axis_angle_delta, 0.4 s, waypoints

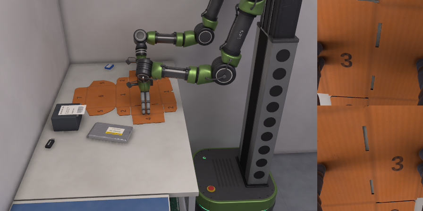R 530 -146 16, 1 0 -100, 7 -100 0, 126, tips 0 -75 145, 12 76 146, -12 76 146. L 514 97 16, 1 1 -100, 7 -100 -1, 126, tips 0 77 145, 12 -74 147, -12 -74 147. Base. Camera 475 1487 892, -2 -84 -54, -100 3 -2

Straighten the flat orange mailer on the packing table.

right position: -1.9 1.3 0.6; rotation: -0.01 0.21 -0.98 3.7; thumb: 0.0 0.0 0.0; index: 0.0 -0.4 0.2; middle: 0.0 -0.5 0.2
left position: -0.3 1.4 0.5; rotation: -0.09 0.09 -0.99 4.0; thumb: 0.0 -0.5 0.2; index: 0.0 0.0 0.0; middle: 0.0 0.0 0.0
base: 0.0 0.0 0.0
